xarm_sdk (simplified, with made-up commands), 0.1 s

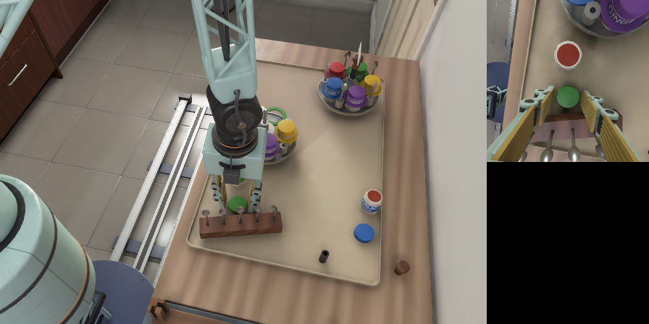R 280 -464 853, 0 0 -100, 9 -100 0, 57. Camera -180 -590 1684, 57 13 -81, 23 -97 0
arm.set_servo_cartesian([280.4, -464.2, 852.6, 179.8, 0.0, 5.1])
arm.set_gripper_position(276)

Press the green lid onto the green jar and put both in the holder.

arm.set_servo_cartesian([280.4, -464.1, 852.0, 179.9, 0.0, 5.1])
arm.set_gripper_position(170)
